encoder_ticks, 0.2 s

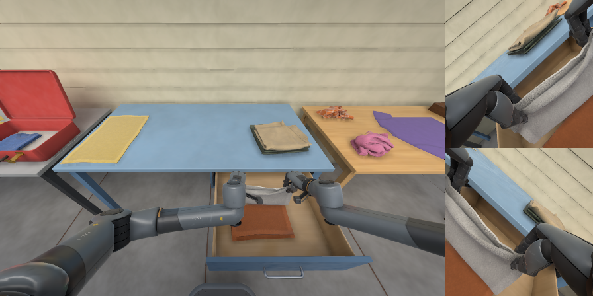R joints 23 86 -68 114 -6 -24 92, 516 -302 809, 16 4 -99, 97 17 16, 4, tips 16 31 125, 24 50 125, 6 53 126, -13 48 121. L joints 39 23 -76 99 -4 -71 82, 517 -81 808, 17 -4 -98, -97 17 -18, 5, tips 17 -29 125, 24 -50 125, 6 -51 125, -13 -47 121. Torso joints 657. Base. Head 0 43. Camera 133 0 1417, 73 0 -68, 0 -100 0
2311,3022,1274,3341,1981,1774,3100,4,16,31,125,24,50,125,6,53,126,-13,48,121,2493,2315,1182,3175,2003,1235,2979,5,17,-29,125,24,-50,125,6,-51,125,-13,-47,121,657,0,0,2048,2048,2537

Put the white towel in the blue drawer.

2304,3010,1276,3328,1973,1776,3100,0,20,67,111,22,33,117,6,41,120,-12,48,121,2489,2313,1179,3164,1998,1244,2981,0,21,-66,111,22,-32,116,6,-41,120,-13,-47,121,657,0,0,2048,2048,2537
